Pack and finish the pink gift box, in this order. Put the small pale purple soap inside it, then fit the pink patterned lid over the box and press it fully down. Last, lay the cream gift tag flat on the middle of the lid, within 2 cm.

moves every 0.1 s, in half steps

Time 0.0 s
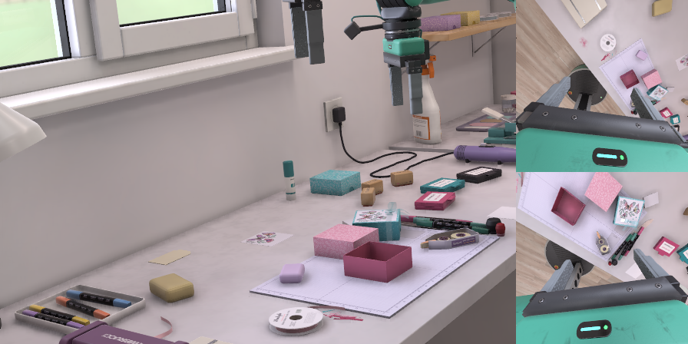C513 R565563649501600501488500599110e639508706 L518528564500600500487500599110e577489494

R502498498 L502498498
hold
R500500502498498502500
R494504508496498502500
R488510516494496502500 L504498498
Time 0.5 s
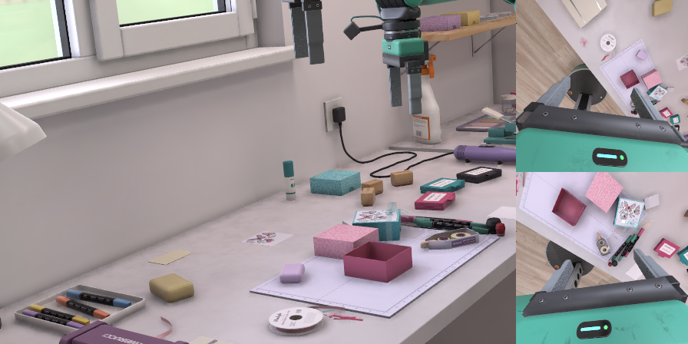C513 R565564650500600499487501599110e639510707 L518528564500600500487500599110e577489494

R482516520490494504500
R476522524488490504500e494564528
R472528526486488504500e486576528
R466538522486484506500e480582526
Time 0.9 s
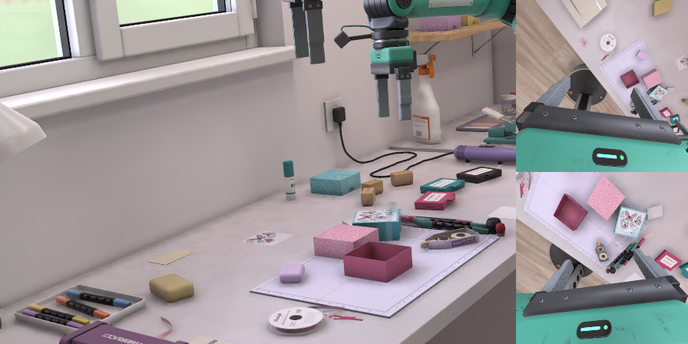C513 R559569656498599490480510598110e638522712 L518528564500600500487500599110e577489494

R460546518486480506500e470590524
R452554510486476506500e454594518
R446562499488472506500e446598513
R440566485490468506500e430598507
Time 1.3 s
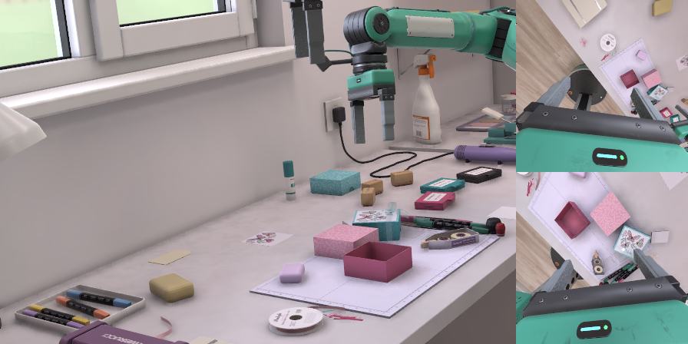C513 R549581658497598478463519591110e630542716 L518528564500600500487500599110e577489494

R436566471492464506500
R432566459496460506500e408580485 Le498502506
R433564447500458506500e402568477
R433554437502456508500e396552467
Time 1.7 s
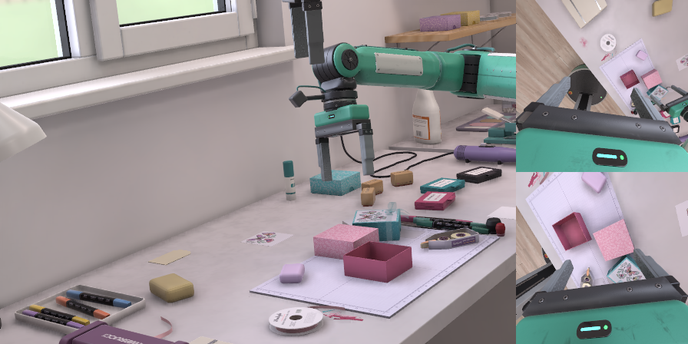C513 R536594652501596473441522578110e611559713 L518528564500600500487500599110e577489494

R435550431506454508500e398542461
R437540429510454510500e396524453
R441532429514454510500e402512451
R447522435516458508500e407500447
